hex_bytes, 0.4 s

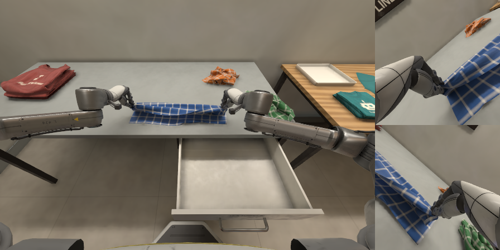R 188 476 542, -9 94 31, -26 -33 91, 0, tips 18 46 135, 26 54 136, 6 53 137, -12 52 131. L -296 475 566, 7 94 32, -22 33 -92, 0, tips 16 -38 136, 26 -53 135, 7 -54 137, -11 -51 132. Base. Head 0 49. Camera 1365, 0 75 66, 100 0 0

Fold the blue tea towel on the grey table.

86F6329349538017FFFFF80480C7F88008008008008008008008008008469D09326A27DA77FFFF800800800800800800800800800800800800800800800800800
